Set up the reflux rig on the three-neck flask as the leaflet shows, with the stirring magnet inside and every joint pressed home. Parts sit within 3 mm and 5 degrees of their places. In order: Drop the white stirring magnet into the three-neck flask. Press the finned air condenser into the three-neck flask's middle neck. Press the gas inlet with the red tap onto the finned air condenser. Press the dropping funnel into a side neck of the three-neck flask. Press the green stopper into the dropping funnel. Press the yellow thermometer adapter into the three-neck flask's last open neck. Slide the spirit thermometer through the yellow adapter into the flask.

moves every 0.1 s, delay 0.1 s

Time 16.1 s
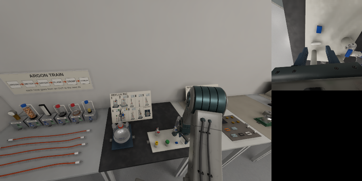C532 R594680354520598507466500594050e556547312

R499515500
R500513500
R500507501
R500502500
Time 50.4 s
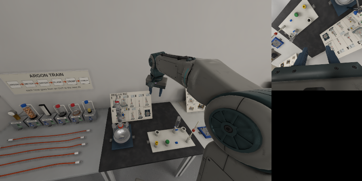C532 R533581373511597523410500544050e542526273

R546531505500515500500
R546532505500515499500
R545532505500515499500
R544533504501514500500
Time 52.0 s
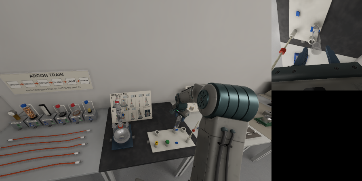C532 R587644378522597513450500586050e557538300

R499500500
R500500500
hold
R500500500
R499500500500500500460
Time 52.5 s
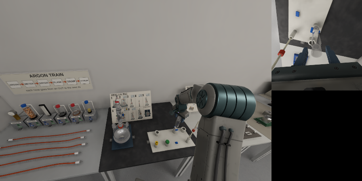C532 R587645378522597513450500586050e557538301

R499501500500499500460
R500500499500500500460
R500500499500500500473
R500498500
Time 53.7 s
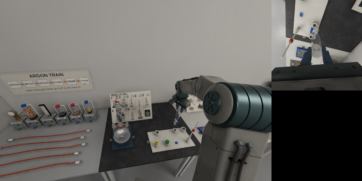C532 R580617377522597513449500586027e552532289

R460466488
R458469486
R457472484
R456474483
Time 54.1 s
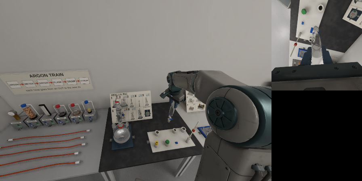C532 R560601370522597514449500586027e545527277

R455476483
R454478482
R454480482
R453481481
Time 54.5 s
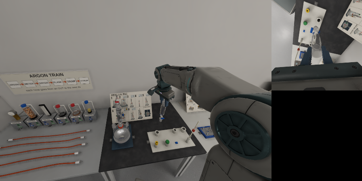C532 R540592362522597514449500586027e541525269

R453483481
R452484482499500500500
R451485482
R451487482
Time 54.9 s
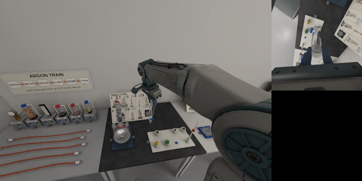C532 R518585354522597513449500586027e539525266

R450488483
R450489484
R449490486
R448492487500500500500
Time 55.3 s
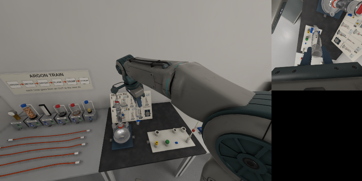C532 R499580348522597513449500586027e536525267

R447494490
R447497494
R447501501
R449505508500500500500
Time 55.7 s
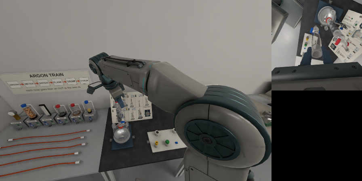C532 R476578344522597513450500586027e529528277

R456513520
R466521529
R480528534e481523533
R491532532
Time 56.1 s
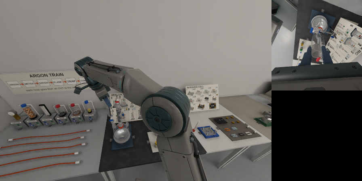C532 R459585354523597513450501586027e516537292

R499529522
R501523511
R501512503
hold
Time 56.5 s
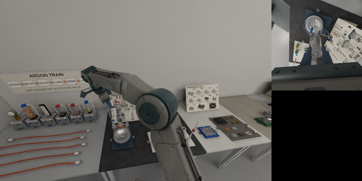C532 R457596362522597513450500586027e513542300

hold
hold
hold
R501505500
R501509500500500501500
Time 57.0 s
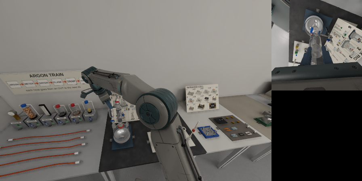C532 R458597362522597513450500586027e513542300

R500511501
R500511500
R500512500
R501512500
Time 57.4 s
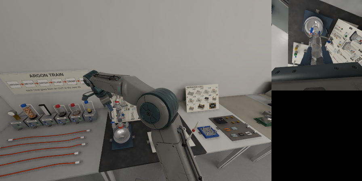C532 R458602363522597513450500586027e513542300

R501512499
R500512499
R501513500
R502513501
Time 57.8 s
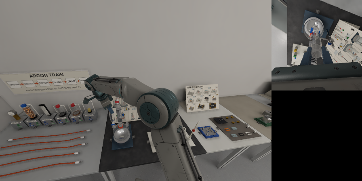C532 R458607362522597513450500586027e513543301

R501515502
R501516502
R500509502
R500501501
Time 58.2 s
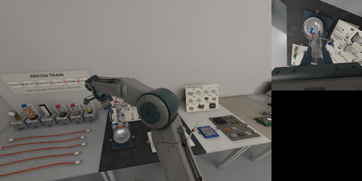C532 R457607363521597514450499587027e513543301

R500499501
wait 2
R500499500
R500500500499500499517
hold
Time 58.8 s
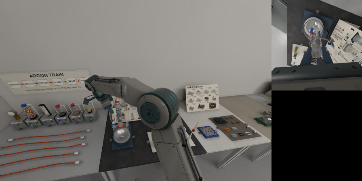C532 R458607362521597514450499587027e514542300

hold
R501500499500500500500
R501497499
R500487500
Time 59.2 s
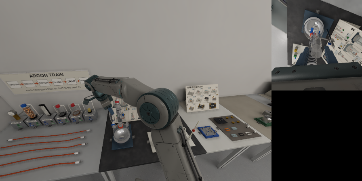C532 R458607362522597513450499587044e513542300

R500475499
R501467495
R503465488
R508472475
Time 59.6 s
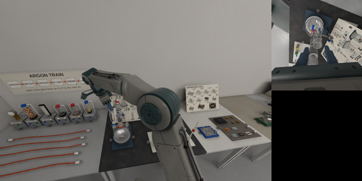C532 R458596361522597513450499587044e514541299

R515483463
R524497458
R531509462
R537519471
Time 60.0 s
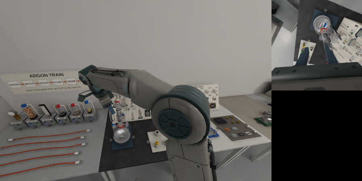C532 R466591345522597514450499586044e521533286

R541525480
R544528490
R545529497
R545529502
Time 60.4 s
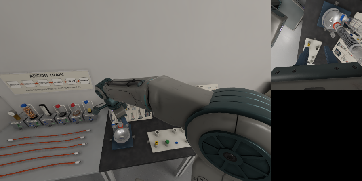C532 R486604338522597514450499586044e533526269

R544529504499500500505
R544529507
R544529508
R544529509
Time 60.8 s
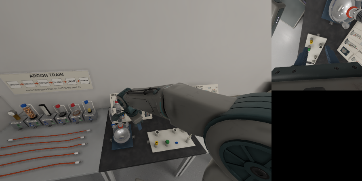C532 R503615340522597513450500586049e536525266

R544529509
R543530509
R543530509
R543530509
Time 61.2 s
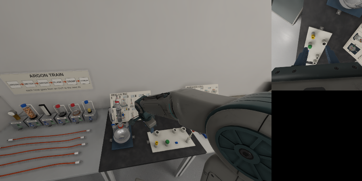C532 R525630345522597513450500586049e539525269

R542531509
R541532508
R541533507
R540534505
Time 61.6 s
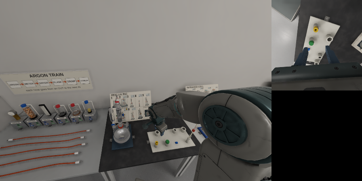C532 R540642348522597512450500586049e541527276

R538536505e513509529
R535539504
R530542502
R520543501
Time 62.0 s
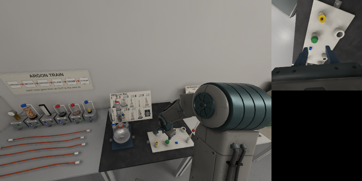C532 R557659350522597512450500586049e545531289

R511540500
R504533500
R501524499
R500512499
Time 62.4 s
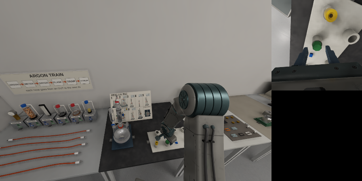C532 R561675350522597512449500586049e545539304

R500503500
R500500500
hold
hold
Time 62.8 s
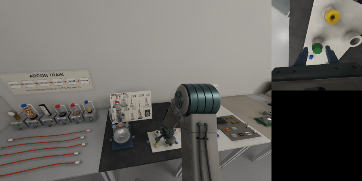C532 R561677350522597513449500586049e543541307

R500501501
R500502502500500500460
R500502501500500500460
R500501500501500500460
R500500500501500500474
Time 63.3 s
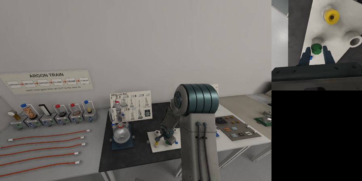C532 R561678350522597513449500586026e542542307

R500498500
R500486500
R499472500
R498460500
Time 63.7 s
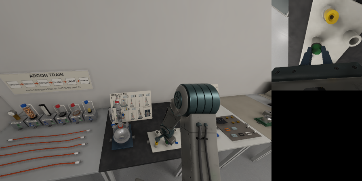C532 R561674350522597514449500586026e544538302

R495454501
R484453501
R473454501
R465457499
